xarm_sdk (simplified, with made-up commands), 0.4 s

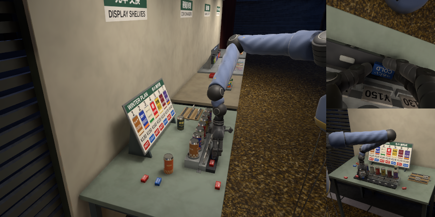R 409 -526 50, 4 5 -100, 42 90 6, 32, tips 0 -28 176, 15 13 173, -15 40 180. Base. Camera 1082 433 797, -32 -87 -38, -94 35 -1
arm.set_servo_cartesian([409.4, -526.4, 50.5, 176.6, 1.1, 154.8])
arm.set_gripper_position(178)
arm.move_thumb(0.0, -28.2, 175.9)
arm.move_index(15.2, 12.7, 172.8)
arm.move_middle(-15.2, 39.8, 179.6)
base.move(0.0, 0.0, 0.0)

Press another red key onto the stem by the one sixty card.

arm.set_servo_cartesian([409.3, -526.3, 50.5, 176.6, 1.1, 154.8])
arm.set_gripper_position(287)
arm.move_thumb(0.0, -37.7, 176.4)
arm.move_index(15.2, 35.5, 177.5)
arm.move_middle(-15.2, 36.6, 177.8)
